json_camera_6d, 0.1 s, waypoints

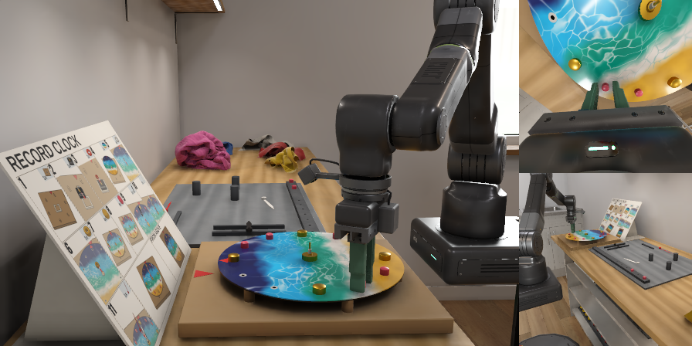R 146 151 704, 1 98 20, 48 -17 86, 26. Base. Camera 344, 0 -98 -19
{"arm": {"position": [0.146, 0.151, 0.704], "rotation": [-0.878, -0.087, 0.471, 0.479, -0.175, 0.860], "gripper": 0.026}, "base": [0.000, 0.000, 0.000]}

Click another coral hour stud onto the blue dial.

{"arm": {"position": [0.146, 0.140, 0.703], "rotation": [-0.875, -0.089, 0.476, 0.484, -0.167, 0.859], "gripper": 0.026}, "base": [0.000, -0.001, 0.000]}
